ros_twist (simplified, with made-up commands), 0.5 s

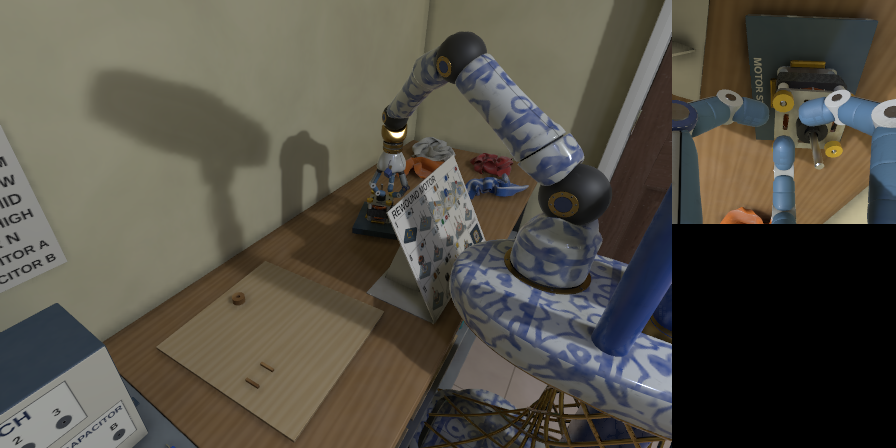R 539 -224 131, 0 -1 -100, 99 -15 0, 26, tips 0 -21 133, 19 10 133, -18 10 132. Base. Camera 65 734 681, 49 -69 -53, -82 -58 0

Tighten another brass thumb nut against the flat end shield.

twist: {linear: {x: 0.000, y: 0.000, z: -0.028}, angular: {x: 0.00, y: 0.00, z: 0.13}}
gripper: {position: 0.026}
thumb: {thumb_x: 0.000, thumb_y: 0.000, thumb_z: 0.000}
index: {index_x: 0.000, index_y: 0.000, index_z: 0.000}
middle: {middle_x: 0.000, middle_y: 0.000, middle_z: 0.000}
cmd_vel: {linear: {x: 0.000, y: 0.000}, angular: {z: 0.000}}
